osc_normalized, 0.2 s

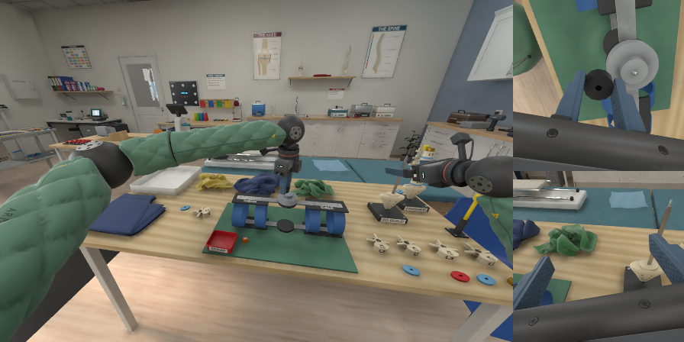R 523 -646 316, 93 -20 -29, -16 -97 17, 110. L 641 -270 226, 1 0 -100, 68 -73 0, 30. Base. Camera 148 -31 536, 88 -24 -41, -26 -97 0

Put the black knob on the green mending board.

[0.000, 0.000, 0.000, 0.000, 0.000, 0.000, -1.00, -0.164, 0.133, -0.030, 0.001, 0.009, -0.220, 0.52, 0.000, 0.000, 0.000]
